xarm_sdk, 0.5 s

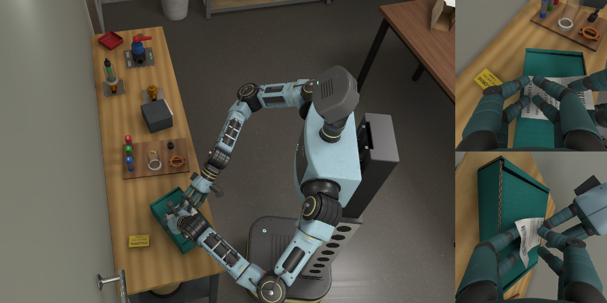R 498 117 109, 45 65 -62, 34 51 79, 24, tips 18 -23 131, 19 17 131, -19 18 131, -19 -20 129. L 557 170 103, 50 -44 -74, -66 -75 0, 3, tips 19 10 131, 19 -10 131, -19 -9 131, -19 10 131. Base. Camera 350 804 1470, 1 -58 -82, -99 -9 5
right.set_servo_cartesian([497.5, 117.4, 109.3, 128.2, 0.4, 145.6])
right.set_gripper_position(182)
right.move_thumb(18.3, -22.6, 131.4)
right.move_index(18.6, 17.5, 131.0)
right.move_middle(-18.6, 17.9, 131.1)
right.move_ring(-18.6, -20.1, 129.3)
left.set_servo_cartesian([557.1, 170.1, 102.9, 180.0, -42.2, -41.3])
left.set_gripper_position(22)
left.move_thumb(18.8, 9.5, 130.9)
left.move_index(18.6, -9.6, 130.8)
left.move_middle(-18.6, -8.8, 131.1)
left.move_ring(-18.6, 9.6, 131.4)
base.move(0.0, 0.0, 0.0)

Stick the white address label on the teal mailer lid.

right.set_servo_cartesian([484.8, 105.9, 111.1, 128.4, 0.1, 144.9])
right.set_gripper_position(46)
right.move_thumb(18.4, -15.4, 129.2)
right.move_index(18.6, 7.1, 127.0)
right.move_middle(-18.6, 7.4, 127.0)
right.move_ring(-18.6, -10.0, 127.0)
left.set_servo_cartesian([557.3, 170.1, 97.0, 179.6, -42.1, -41.1])
left.move_index(18.6, -9.6, 130.7)
left.move_middle(-18.6, -12.3, 132.1)
left.move_ring(-18.6, 9.9, 131.5)
